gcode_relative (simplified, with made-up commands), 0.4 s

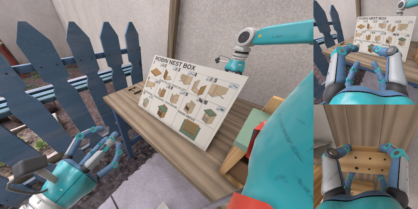R 270 -680 988, 1 9 -100, -66 -75 -7, 84, tips 0 -49 123, 47 0 123, 0 48 123, -46 0 123. L 336 -71 1018, 43 -90 0, -63 -30 71, 46, tips 0 30 123, 30 0 123, 0 -29 123, -29 0 123. Base. Head -42 38. Camera 140 -58 1251, 59 -53 -62, -67 -74 0

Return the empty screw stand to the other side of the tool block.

T1 G91 G1 X0.1 Y-1.1 Z-62.1 A0.1 B0.2 C-0.3 S68.8
T1 M100 (ring) -1.0 1.0 0.0
T2 G91 G1 X0.0 Y0.0 Z0.0 A0.0 B0.0 C0.0 S45.8
